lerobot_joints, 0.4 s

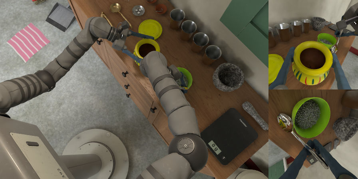R joints 92 3 -116 74 -144 107 -36, 634 -86 884, 34 -49 -80, 89 -10 44, 0. L joints 21 17 -2 92 -136 84 -76, 642 157 896, 51 -75 -42, -83 -56 0, 115. Camera 311 -148 1772, 18 22 -96, 76 -65 -1
{"right_j1.pos": 92.3, "right_j2.pos": 3.4, "right_j3.pos": -116.3, "right_j4.pos": 74.3, "right_j5.pos": -144.1, "right_j6.pos": 107.2, "right_j7.pos": -36.0, "right_grip.pos": 0, "left_j1.pos": 21.3, "left_j2.pos": 16.8, "left_j3.pos": -1.5, "left_j4.pos": 92.0, "left_j5.pos": -135.9, "left_j6.pos": 83.7, "left_j7.pos": -76.1, "left_grip.pos": 92}

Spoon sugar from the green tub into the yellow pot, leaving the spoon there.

{"right_j1.pos": 91.8, "right_j2.pos": 6.3, "right_j3.pos": -114.2, "right_j4.pos": 76.7, "right_j5.pos": -143.6, "right_j6.pos": 105.2, "right_j7.pos": -35.3, "right_grip.pos": 0, "left_j1.pos": 21.3, "left_j2.pos": 16.8, "left_j3.pos": -1.6, "left_j4.pos": 92.0, "left_j5.pos": -136.0, "left_j6.pos": 83.7, "left_j7.pos": -76.1, "left_grip.pos": 86}
